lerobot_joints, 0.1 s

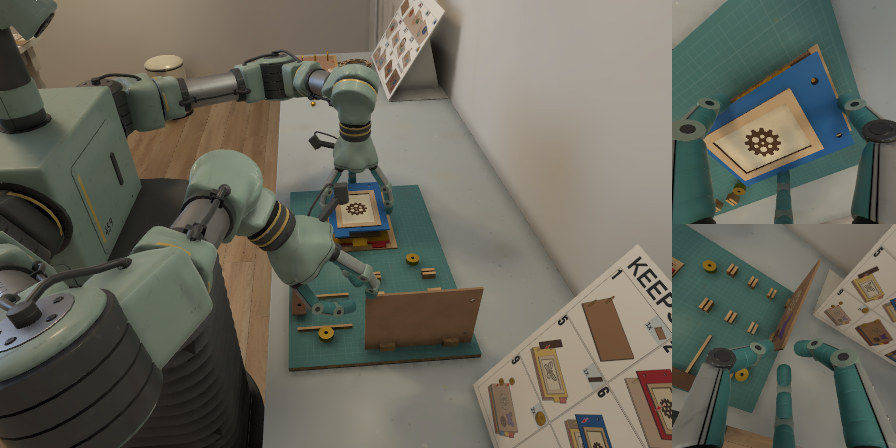R joints 120 49 -109 137 -143 92 -26, 491 -205 143, 65 0 -76, 0 -100 0, 27, tips 0 -22 147, 18 11 146, -18 11 147. L joints 87 30 -77 94 -138 128 107, 524 145 53, 0 1 -100, 1 100 1, 130, tips 0 72 147, 63 -37 147, -63 -37 147. Torso joints 221. Base. Camera 442 -667 626, 4 79 -62, 100 -7 -2
{"right_j1.pos": 119.7, "right_j2.pos": 49.1, "right_j3.pos": -108.7, "right_j4.pos": 136.9, "right_j5.pos": -142.7, "right_j6.pos": 92.2, "right_j7.pos": -25.8, "right_grip.pos": 19, "right_thumb_x.pos": 0.0, "right_thumb_y.pos": -21.9, "right_thumb_z.pos": 147.0, "right_index_x.pos": 18.4, "right_index_y.pos": 11.3, "right_index_z.pos": 146.3, "right_middle_x.pos": -18.5, "right_middle_y.pos": 10.8, "right_middle_z.pos": 146.5, "left_j1.pos": 87.0, "left_j2.pos": 30.1, "left_j3.pos": -76.9, "left_j4.pos": 94.1, "left_j5.pos": -137.7, "left_j6.pos": 127.7, "left_j7.pos": 107.5, "left_grip.pos": 92, "left_thumb_x.pos": 0.0, "left_thumb_y.pos": 72.5, "left_thumb_z.pos": 147.5, "left_index_x.pos": 63.3, "left_index_y.pos": -36.8, "left_index_z.pos": 146.9, "left_middle_x.pos": -63.5, "left_middle_y.pos": -37.4, "left_middle_z.pos": 147.1, "t1.pos": 221.2, "forward.pos": 0.0, "left.pos": 0.0, "turn_left.pos": 0.0}

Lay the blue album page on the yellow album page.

{"right_j1.pos": 119.7, "right_j2.pos": 49.1, "right_j3.pos": -108.7, "right_j4.pos": 136.9, "right_j5.pos": -142.7, "right_j6.pos": 92.2, "right_j7.pos": -25.8, "right_grip.pos": 19, "right_thumb_x.pos": 0.0, "right_thumb_y.pos": -22.2, "right_thumb_z.pos": 146.2, "right_index_x.pos": 19.4, "right_index_y.pos": 11.7, "right_index_z.pos": 146.3, "right_middle_x.pos": -18.8, "right_middle_y.pos": 10.9, "right_middle_z.pos": 146.6, "left_j1.pos": 86.2, "left_j2.pos": 30.2, "left_j3.pos": -76.9, "left_j4.pos": 94.1, "left_j5.pos": -137.9, "left_j6.pos": 127.2, "left_j7.pos": 107.7, "left_grip.pos": 81, "left_thumb_x.pos": -1.0, "left_thumb_y.pos": 67.5, "left_thumb_z.pos": 148.5, "left_index_x.pos": 47.4, "left_index_y.pos": -30.9, "left_index_z.pos": 149.9, "left_middle_x.pos": -48.4, "left_middle_y.pos": -32.9, "left_middle_z.pos": 150.0, "t1.pos": 221.2, "forward.pos": 0.1, "left.pos": -0.1, "turn_left.pos": 0.0}
